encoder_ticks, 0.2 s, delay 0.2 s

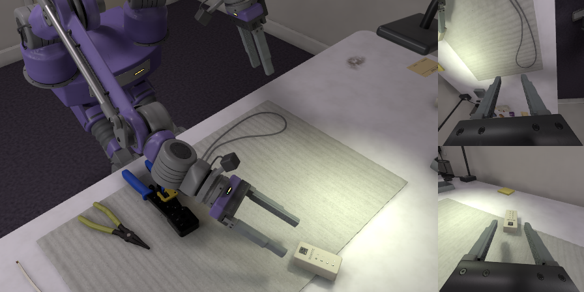R joints 7 52 103 70 28 104, 822 -173 56, 88 34 -34, 36 -93 1, 60. L joints -21 24 74 -22 70 102, 564 30 204, 26 21 -94, -94 26 -21, 45. Torso joints 160. Camera 1064 -558 679, -54 50 -68, 68 73 0
2122,2640,3222,2839,2369,3228,60,1808,2319,2890,1798,2845,3211,45,160

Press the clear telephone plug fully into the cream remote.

2147,2514,3250,2853,2393,3213,60,1808,2320,2889,1798,2845,3211,45,160
